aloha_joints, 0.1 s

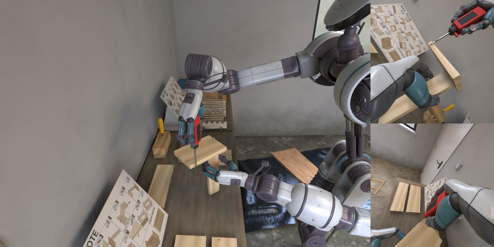R joints 88 5 -59 92 67 -84 12, 625 267 1238, -2 0 -100, 41 91 -1, 35, tips 21 29 153, 29 84 154, 5 85 154. L joints -4 19 -6 124 37 -9 71, 569 140 1034, 56 -83 9, -82 -56 -5, 48, tips 22 -23 153, 30 -92 154, 6 -92 154. Torso joints 545. Base. Camera 531 980 1704, 15 -86 -49, -99 -12 -9
[-0.074, 0.333, -0.102, 2.164, 0.647, -0.155, 1.242, 0.41, 0.022, -0.023, 0.153, 0.030, -0.092, 0.154, 0.006, -0.092, 0.154, 1.528, 0.087, -1.028, 1.604, 1.178, -1.458, 0.207, 0.30, 0.021, 0.029, 0.153, 0.029, 0.084, 0.154, 0.005, 0.085, 0.154, 0.545, 0.000, 0.000, 0.000]

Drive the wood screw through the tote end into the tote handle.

[-0.073, 0.338, -0.106, 2.159, 0.645, -0.146, 1.238, 0.28, 0.019, -0.064, 0.141, 0.029, -0.064, 0.146, 0.007, -0.078, 0.151, 1.536, 0.090, -1.031, 1.603, 1.184, -1.455, 0.206, 0.17, 0.025, 0.067, 0.140, 0.030, 0.056, 0.144, 0.006, 0.070, 0.148, 0.544, 0.000, 0.000, 0.000]
